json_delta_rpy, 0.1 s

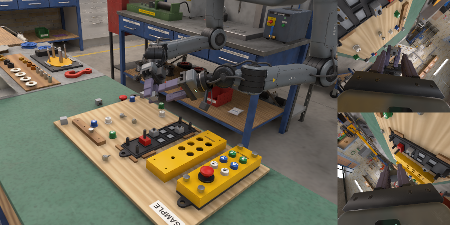R 490 -16 141, 56 71 -43, -62 0 -79, 23. L 457 29 166, 55 -71 -43, 62 0 79, 44. Base. Camera 986 750 565, -53 -71 -47, -81 58 5

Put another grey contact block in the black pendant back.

{"right": {"grip": 0.01}, "left": {"position": {"x": 2.7, "y": -2.9, "z": -1.6}, "rotation": {"roll": 0.0, "pitch": -0.3, "yaw": 0.2}}}
